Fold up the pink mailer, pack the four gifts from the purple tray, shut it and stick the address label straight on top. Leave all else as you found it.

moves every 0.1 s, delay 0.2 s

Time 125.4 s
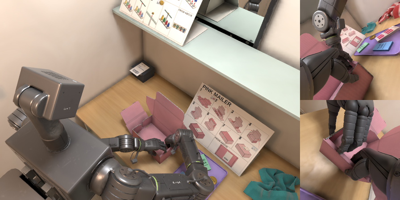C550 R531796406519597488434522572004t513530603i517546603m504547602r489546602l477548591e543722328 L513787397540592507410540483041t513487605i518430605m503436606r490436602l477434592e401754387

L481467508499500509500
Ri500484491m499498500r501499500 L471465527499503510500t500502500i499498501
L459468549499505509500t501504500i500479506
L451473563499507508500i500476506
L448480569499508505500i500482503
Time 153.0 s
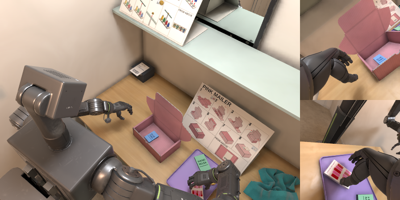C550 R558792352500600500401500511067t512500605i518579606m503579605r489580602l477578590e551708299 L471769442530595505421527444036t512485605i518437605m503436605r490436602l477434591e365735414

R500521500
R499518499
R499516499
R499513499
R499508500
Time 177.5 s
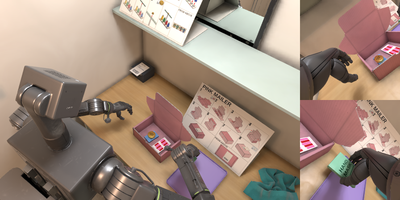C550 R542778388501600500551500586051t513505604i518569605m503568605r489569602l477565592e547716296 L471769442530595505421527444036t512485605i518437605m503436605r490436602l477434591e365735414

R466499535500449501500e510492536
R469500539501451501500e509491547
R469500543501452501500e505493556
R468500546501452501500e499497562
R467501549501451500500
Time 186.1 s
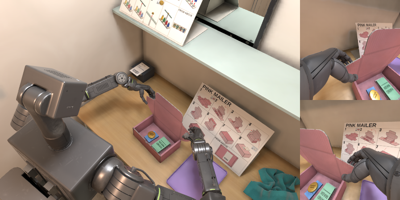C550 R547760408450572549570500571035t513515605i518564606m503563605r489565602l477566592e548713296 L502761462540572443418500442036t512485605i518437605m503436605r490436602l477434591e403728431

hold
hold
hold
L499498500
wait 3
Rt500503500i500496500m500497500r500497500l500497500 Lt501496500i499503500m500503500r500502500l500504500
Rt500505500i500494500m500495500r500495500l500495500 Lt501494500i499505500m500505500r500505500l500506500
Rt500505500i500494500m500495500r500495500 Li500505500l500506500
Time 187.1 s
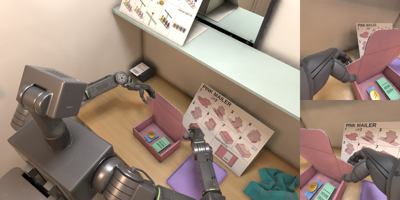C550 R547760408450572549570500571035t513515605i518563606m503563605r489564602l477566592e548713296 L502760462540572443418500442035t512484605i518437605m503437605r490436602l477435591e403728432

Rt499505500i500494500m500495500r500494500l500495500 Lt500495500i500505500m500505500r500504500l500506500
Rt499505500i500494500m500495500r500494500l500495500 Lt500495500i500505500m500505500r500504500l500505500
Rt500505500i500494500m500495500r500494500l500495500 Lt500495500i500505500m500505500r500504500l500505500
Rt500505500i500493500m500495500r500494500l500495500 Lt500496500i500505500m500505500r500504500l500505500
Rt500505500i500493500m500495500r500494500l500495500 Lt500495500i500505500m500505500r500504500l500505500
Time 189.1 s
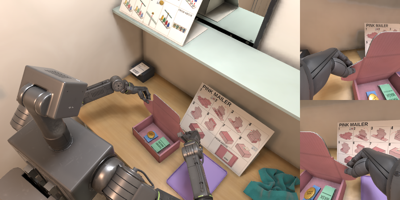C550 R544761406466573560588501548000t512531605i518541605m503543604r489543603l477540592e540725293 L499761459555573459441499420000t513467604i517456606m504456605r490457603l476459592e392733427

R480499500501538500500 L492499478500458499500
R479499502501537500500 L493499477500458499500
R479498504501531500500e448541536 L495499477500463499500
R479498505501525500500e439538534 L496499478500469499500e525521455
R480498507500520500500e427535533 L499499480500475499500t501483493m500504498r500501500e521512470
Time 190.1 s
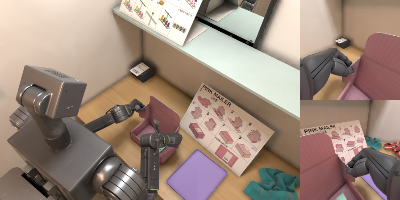C550 R531761406519571568597499475000t513533605i516545606m504543604r490538601l477540592e493754310 L493761445569570517523501403000t514465604i516453607m503456605r490460602l477459592e398753393

R479518486507500494500 L487519478506499494500r500502499e474502484
R480521486507499494500t500518493i501486495m500499500 L486522480506500494500e472501487
R483524486507499494500 L486525483506501493500t499486495
R485525487506499494500 L487527485506501493500
R488525488506498494500t498517493m500499499 L488528488506501494500
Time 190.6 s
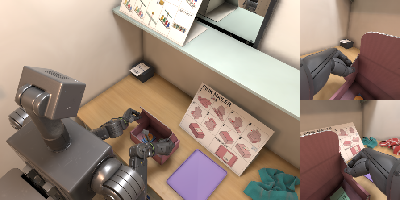C550 R523768400527561574596492472000t515533605i516546606m504543604r490538601l477540592e485754300 L487768437575561526527508404000t514465604i516451607m503455605r490461602l477460592e388754385

R490524490505498495500 L489527491505501495500
R493518493504498496500 L492520495t498485494
L496512498501501498500
Li500517493
hold
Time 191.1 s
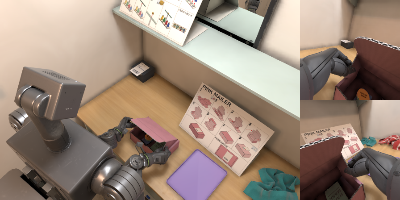C550 R520776396531554579595487472000t513533605i516546606m504543604r490538601l477540592e483753294 L483775433579554530527513405000t514466605i516452607m503456605r490461601l477460592e382754379

Lt497485494
Li502517493
Lt498492497i502509497m500502499
Lt499500500i499500500m500499500
Lt498501500r500499500l500499500
Rt498517493 Lt498502500i496499500m500497501r500498500l500498500
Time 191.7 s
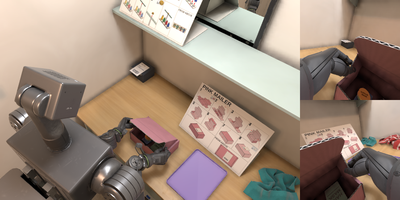C550 R520776396531554579595487472000t513533605i516546606m504543604r490538601l477540592e483753294 L483776434579554530527513405000t517466605i520452607m503457604r490461601l477460592e382754379

Lt499502500i498499499m500497500r500497500l500497500
Lt499503500i499498499m500497500r500496500l500496500
Lt499508500i500492499m500492500r500486501l500490500
Lt499513500i502486498m500487500r500483501l499482500
Lt499514499i503486498m500486500r500481501l500481500
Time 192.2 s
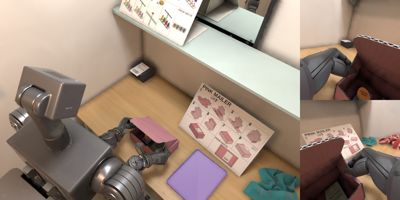C550 R520776396531554579595487472000t513533605i516546606m504543603r490538601l477540592e483753294 L483776434579554529527513404006t515469605i514449606m503452605r490458601l477457592e382754379

Rt497517493 Li503493499l500486500
Li502499500l500492500
Lt499502500i501502501
hold
hold
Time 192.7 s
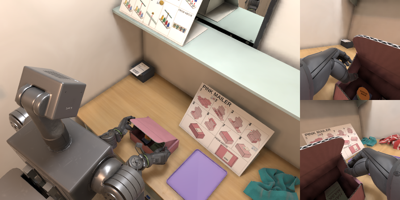C550 R520776396531554579595487472000t513533605i516546606m504543603r490538601l477540592e483753294 L483776434579554529527513404034t513484604i518436605m503437605r490437602l477436592e382754379

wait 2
Rt496517493
hold
L497499497
R499501500 L493499494
L484499487
L474499480e473494489
L467493474505503503500e463490489
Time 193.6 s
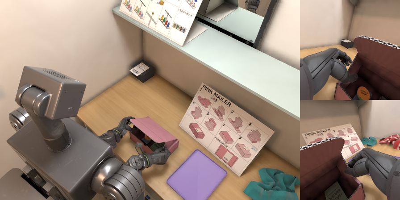C550 R520776396531554579595487472000t513533605i516546606m504543603r490538601l477540592e483753294 L481776432579554529527513404034t513484604i518437605m503437605r490437602l477435592e380754378

L464483469513508508500e455485494
L467470467526515515500e452481501
L473457466538522520500e451477512
L486451468545526522500e460478522
Rt495517493m500499500 L502451473545527522500e475484530
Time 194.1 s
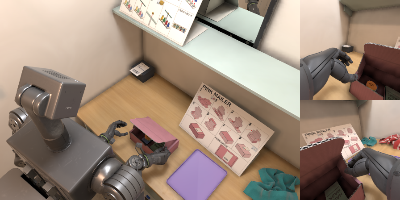C550 R520776396531554579595487472000t513533605i516546606m504543603r490538601l477540592e483753294 L468768420576557532510537408034t513484604i518437605m503437605r490437602l477435592e362748377

L522454479543526522500
L542457484543525521500
L545465489536520517500
L532478493524513510500
hold
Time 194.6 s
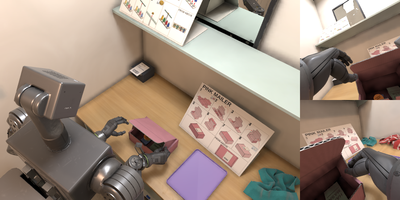C550 R519776396531554579595487472000t512532605i516545606m504542604r490538601l477540592e483753294 L476750412571557541465579450034t513484604i518437605m503437605r490437602l477435592e361745389

hold
hold
hold
hold
hold
L501500500
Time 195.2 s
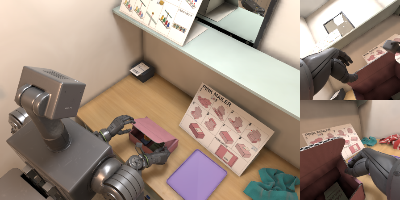C550 R519776396530554579595487472000t512532605i516545606m504542604r490538601l477540592e483753294 L480747411571556543460582460034t513484604i518437605m503437605r490437602l477435592e364746391

L502500500
hold
hold
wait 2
L507511502500498500500t500495500i500505500m500504500r500505500l500503500
L515522504500496500500
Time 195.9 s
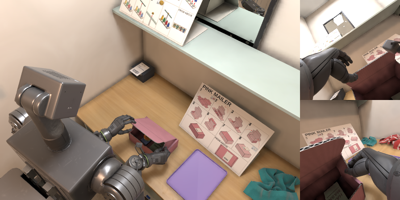C550 R519776396530554579595487472000t512532605i516545606m504542604r490538601l477540592e483753294 L480747411571556543460582460034t513484604i518437605m503437605r490437602l477435592e364746391

L522527509500495500500t500495500i500506500m500504500r500505500l500503500
L523522511t500496500i500506500m500504500r500505500l500504500
L516513509t500496500i500506500m500504500r500505500l500504500
L508506505i500506500m500504500r500505500l500504500
Lt500496500i500506500m500505500r500505500l500506500
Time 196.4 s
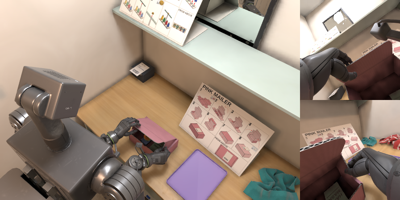C550 R520776396530554579595487472000t512532605i516545606m504542604r490538601l477540592e483753294 L487756414569556546462582458021t513478604i518446606m503443605r490444602l477440592e373750389

Li500506500m500504500r500505500l500506500
Lt500496500i500506500m500505500r500505500l500506500
Lt500496500i500506500m500505500r500506500l500507499
Lt500496500i500506499m500505500r500506500l500507500
Lt500496500i500501499m500505500r500506500l501506500
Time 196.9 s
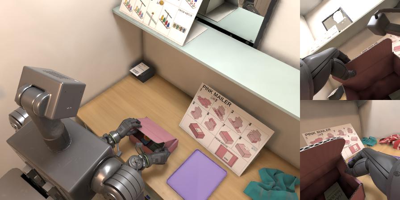C550 R519776396530554579595487472000t512532605i516545606m504542604r490538601l477540592e483753294 L488756415569556546462582458008t513473604i518453606m503450605r490452602l476448592e373750389

Lt500496500m500505500l501505500
Lt500496500m500505500
Lt500498500m500502500l500503500
Lt501486494i499508497m501503498r500503498l500503500
Lt503472485i499516493m501506495r501505497
Lt506464477i498520490m501509494r501507497l501503499
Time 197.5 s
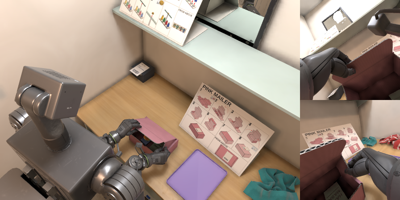C550 R519776396530554579595487472000t512532605i516545606m504542604r490538601l477540592e483753294 L488756415569556546462582458001t513469605i518455605m503456606r490456603l477456592e373750389

Rt497509497i500493498m499500500 Lt505465478r501506497l501504499
Rt500501500i500501500m500500501 L499499500499500500500i501519490m500509495l502504498
R500500500t500499500m500501500r500501500l500501500 Lr501506497
Rt500499500i500502501m501502500r500502500l500502500
Rt499498499i499503500m500503499r500503500l500503500 Lm502508496
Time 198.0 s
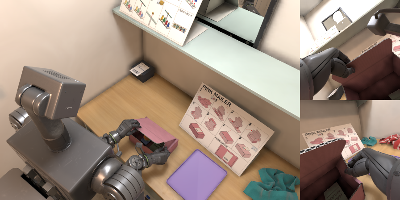C550 R519776396530554579595487472001t513530605i516546606m504543604r490538601l477540592e483753294 L488756415569556546461582458000t513467604i517457605m502457604r489457602l477457592e373750389

Rt499498499i499504500m500504500r500504500l500504500
Rt499492499i499513500m500510501r500514501l499512500
Rt500487499i501514499m500514501r500517501l500517500
Rt500484500i501516499m500519501r500518501l499519500 Ll501502499
Rt501483500i502515499m500520501r500517500l499518501
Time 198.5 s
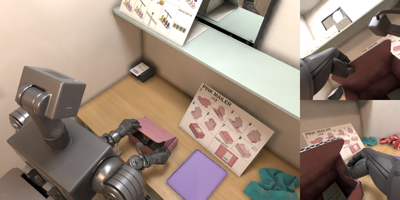C550 R520776397530554579595487473013t512525605i515553607m504550604r490547602l477548592e483753294 L488756415569556546461582458000t513467604i517457605m502457604r489458602l477458591e373750389

Rt500483500i501516500m500520501r500518500l500519499
Rt500482500i501517500m500519500r500521500l500518497
Ri500514500m500514500r500518500l501513496
Rm500507500l500508497
Rl500504498 Lr501505498l500501500
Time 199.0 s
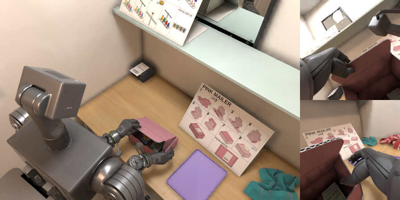C550 R520776397530554579595487473066t512500605i517578606m504579605r490576603l476578591e483753294 L488756415569556546461582458000t513466604i517457605m502457604r489458602l477458591e373750389

hold
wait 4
R498499496
R494500492 Lt504466479i499520489l500503499
R489500483e497496485
R484499472e495492475
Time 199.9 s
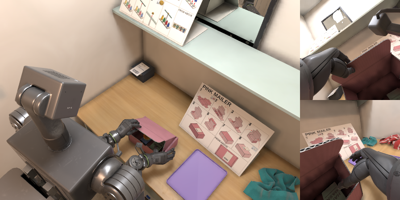C550 R519776396530554579595487473076t512495605i517584606m504583606r490584602l477582589e483753293 L488756415569556546461582458000t513466604i517457605m502457604r489458602l477458592e373750389

R489497468495497503500e503489469
R502496470486491507500e519488469
R518494478473481511500e548486477
R529492486461469513500e579482490
R533490493455458510500e599474504
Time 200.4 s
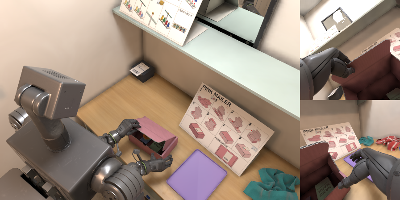C550 R517776385520565573598490482076t512495605i517584606m504583606r490584602l477582589e488749282 L488756415569556546461582458000t513467604i517457605m502457604r489458602l476458592e373750389

R531490500456451504500e601466514 L501500500e501499503
R529491507465448498500e591460519
R528492515477447494500
R530494524487447494500
R532494531493445494500 Lr501504498l502502499
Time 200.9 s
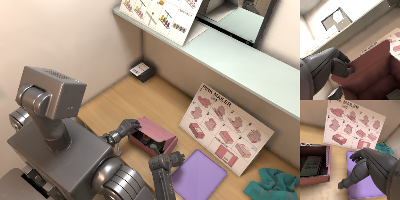C550 R529774384483595526588502548076t512495605i517584606m504583606r490584602l477582589e525736286 L488756415569556546461582458000t513467604i517457605m502457604r489458602l476459592e373750390

R532495537497444494500
R531495540500444493500
R525496545503444491500
R515498552506444488500
R501502563510445487500
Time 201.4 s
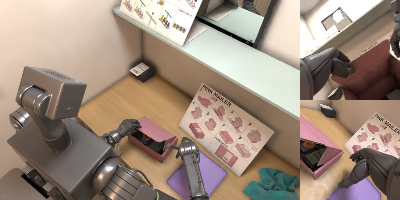C550 R541773397481598503527502596076t512495605i517584606m504583606r490584602l477582589e543723299 L488756415569556546461582458000t513466604i517457605m502457604r490458602l477458591e373750390

R486507574514446487500
R473510577513450490500
R461512572509457493500
R450513563503465495500
R439513554498472495500
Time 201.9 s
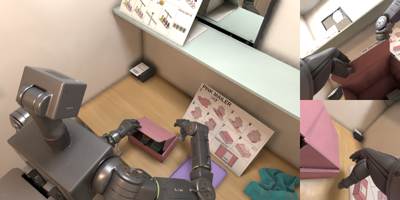C550 R535776428493599508449489585076t512495605i517584606m504583606r490584602l477582589e540725330 L488756415569556546461582458000t513466604i517457605m502457604r490458602l477459591e373750390

R444510540497480495500 Lt503466479i499521488r500503499l500502499
R462506523497488496500
hold
hold
hold
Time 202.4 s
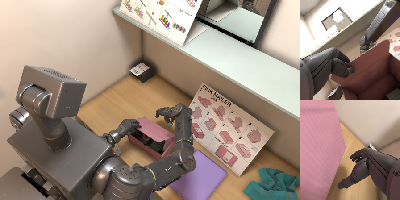C550 R519780441496600503431495572076t512495605i517584606m504583606r490584602l477582589e529724353 L488756415569556546461582458000t513466604i517457605m502457604r489458602l476459591e373750390

hold
hold
hold
R499500500
hold
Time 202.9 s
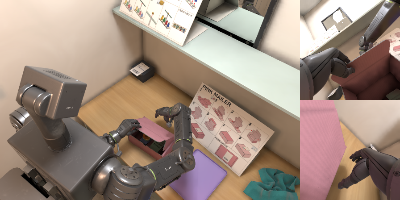C550 R519780441496600504431495572076t512495605i517584606m504583606r490584602l477582589e529724353 L488756415569556546461582458000t513466604i517457605m502457604r489458602l476459591e373750390

hold
R499499500
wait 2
R492512502500495500500
R486524504500490500500 L500500500502499499500
R484530501500490500500 L501502501509494493500
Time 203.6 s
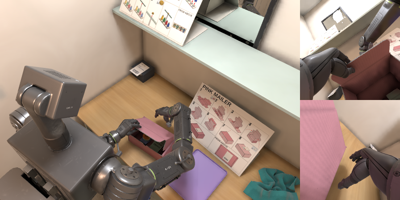C550 R519781441496600504430495571076t512495605i517584606m504583606r490584602l477582589e528724354 L488756415569556546461582458000t513466604i517457605m502457604r489458602l476459591e373750390

R487525497 L503503501517490485500e518506494
R492515495 L504504501525491479500t502467479i499522487
L505504501529495476500
Rt504500501i501500500 L506506502529499477500
Rt506500501 L505508503526500479500t502468480r501505498l504505498
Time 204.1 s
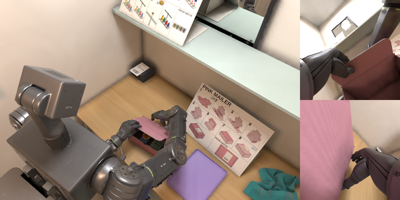C550 R514789442496600503424495565076t508495604i516584605m504583606r490584602l477582589e522725358 L489756416572525565484597480000t512466603i517457605m502457604r489457603l475456592e379752390

Rt508501501i503499500 L504509502521501483500e532503508
Rt509502501 L503511500516501487500e527504498
Rt506505502 L501513497
R499503497t505510502i501496501m500498500 L500515496502500498500
Rt504513503i501495502m500497500 L499516495497500501500
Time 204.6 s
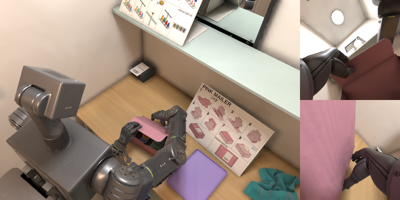C550 R514789442496600503424495565076t508494604i516583605m504583606r490584602l477582589e522725359 L489758416575494566504600505000t512466603i517456605m501457604r489457603l476455592e389753393

Rt504512502i501495501 L500517496495500503500
Rt505507502i502496501m500499500 L500516497494500503500
Rt505502501 L501515499494500504500
Rt505499500i502500500m500501500 L501510499
Rt505498500m500502500
